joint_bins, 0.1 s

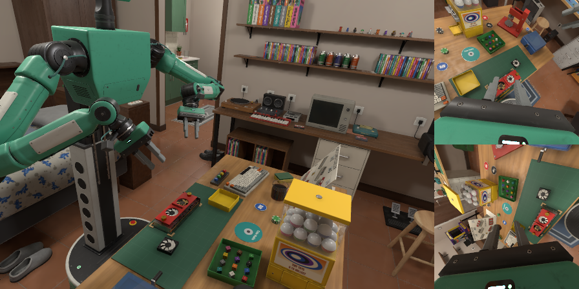R joints 11 49 -12 133 -128 78 107, 510 -257 382, 55 35 -75, -69 -31 -65, 34. L joints 50 45 -72 135 41 -64 -136, 451 45 354, 40 -55 -74, -70 -70 14, 34. Torso joints 846. Camera 963 -807 773, -38 83 -41, 89 45 8

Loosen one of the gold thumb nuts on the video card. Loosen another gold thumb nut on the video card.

133 115 118 121 115 142 152 79 128 124 123 121 131 123 126 80 128
